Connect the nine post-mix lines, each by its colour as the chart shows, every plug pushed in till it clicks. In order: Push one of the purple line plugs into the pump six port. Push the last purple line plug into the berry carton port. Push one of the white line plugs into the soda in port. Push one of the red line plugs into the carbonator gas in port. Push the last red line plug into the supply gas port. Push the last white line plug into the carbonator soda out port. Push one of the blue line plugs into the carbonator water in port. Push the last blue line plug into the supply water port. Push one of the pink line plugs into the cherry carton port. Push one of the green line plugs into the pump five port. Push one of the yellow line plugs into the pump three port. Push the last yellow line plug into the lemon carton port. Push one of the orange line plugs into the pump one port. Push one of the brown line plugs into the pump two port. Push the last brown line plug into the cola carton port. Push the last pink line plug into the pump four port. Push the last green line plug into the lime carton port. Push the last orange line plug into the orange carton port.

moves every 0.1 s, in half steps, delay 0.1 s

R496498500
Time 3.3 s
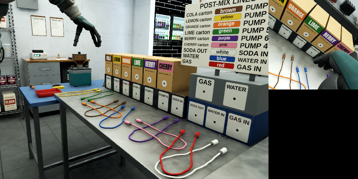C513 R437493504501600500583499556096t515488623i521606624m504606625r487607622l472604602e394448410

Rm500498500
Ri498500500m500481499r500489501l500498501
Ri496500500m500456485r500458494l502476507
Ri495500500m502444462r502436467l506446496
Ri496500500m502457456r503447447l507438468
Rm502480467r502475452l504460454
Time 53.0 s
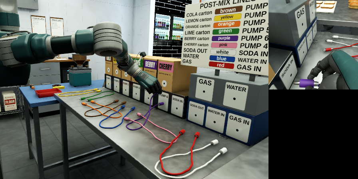C513 R530549491552578536557500418003t514534624i518559626m507545562r490543556l478542551e476488419

R436468593498500502500t505512496i501488496
R440472596
R447476600498498502500
R465486597
R482494591
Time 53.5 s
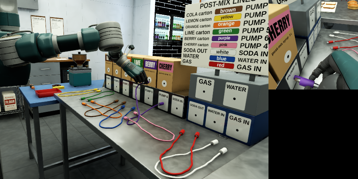C513 R515541516550579535558500418004t517533624i516559626m507545562r490543556l478542551e474486441

R499502574
R508506554500500500500
R506504526t501514496i502486495
R501500508t501512497i502487496
hold
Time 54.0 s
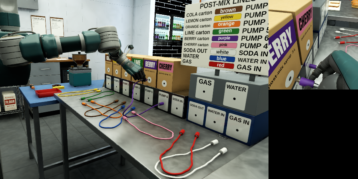C513 R514542533549580534558500418004t517533624i516559626m507545562r490543556l478542551e469488457

hold
hold
hold
hold
hold
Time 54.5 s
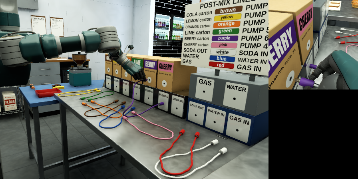C513 R514541533550580535558500418004t517533625i516560626m507545562r490543556l478542551e469488457

hold
hold
hold
hold
hold
hold
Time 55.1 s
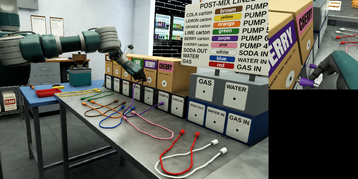C513 R514541533550580535558500418004t517533625i516560626m507545562r490543556l478542551e469488457

hold
hold
hold
R502500504498500504500
R507502508496500506500
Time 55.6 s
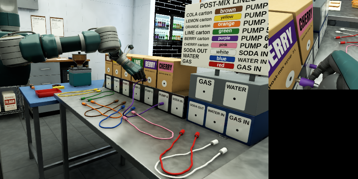C513 R515541533549580535558500418004t517533625i516560626m507545562r490543556l478542551e469488457

R509502509496500504500
R507500510
R505498508
R504500506
R504500504
